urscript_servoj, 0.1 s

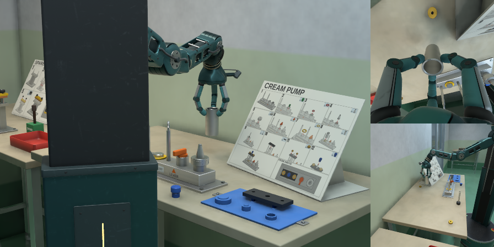R joints 45 54 49 15 -66 157, 543 -422 1011, 0 0 -100, -92 39 0, 39, tips 0 -27 152, 25 14 152, -24 14 152. Torso joints 755. Base. Camera -1322 74 1397, 95 -21 -22, -21 -98 0
servoj([0.7812, 0.9439, 0.8539, 0.2657, -1.1501, 2.7356])
rq_move(188)
set_thumb([0.000, -0.027, 0.152])
set_index([0.025, 0.014, 0.152])
set_middle([-0.024, 0.014, 0.152])
set_torso([0.755])
set_base([0.000, 0.000, 0.0000])

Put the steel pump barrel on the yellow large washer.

servoj([0.7809, 0.9378, 0.8472, 0.2675, -1.1381, 2.7318])
rq_move(213)
set_thumb([0.000, -0.014, 0.147])
set_index([0.008, 0.006, 0.145])
set_middle([-0.008, 0.006, 0.145])
set_torso([0.781])
set_base([0.000, 0.000, 0.0001])
